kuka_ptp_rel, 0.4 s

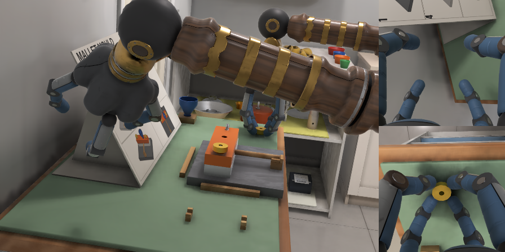R joints 65 20 -76 87 19 -92 -49, 596 -307 31, -1 0 -100, 50 86 0, 34, tips 0 -26 179, 25 0 180, 0 28 179, -25 0 180. L joints 26 8 -6 96 42 -77 13, 731 284 191, 59 -47 -65, -76 -60 -25, 99, tips 0 59 179, 59 0 179, 0 -59 179, -59 0 179. Torso joints 578. Camera 249 994 470, 38 -87 -32, -90 -42 8

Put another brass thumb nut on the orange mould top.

R: GRIP(12.9)
R: SET_thumb({thumb_x 0.0, thumb_y 1.9, thumb_z -0.3})
R: SET_index({index_x -3.3, index_y 0.3, index_z -2.0})
R: SET_middle({middle_x 0.0, middle_y -6.0, middle_z -1.5})
R: SET_ring({ring_x 3.1, ring_y 0.0, ring_z -2.0})
L: GRIP(98.7)
